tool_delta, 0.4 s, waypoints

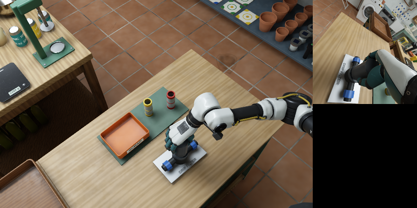R 42 1023 452, 0 100 0, -89 0 -45, 46, tips 15 16 124, 21 77 125, 4 78 126, -13 70 122, -28 72 109. Base. Camera 2012, -4 84 53, 100 5 0

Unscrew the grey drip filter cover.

R498498499500500413485t500527494i499483497m501488497r500500500l500500500 B500500500
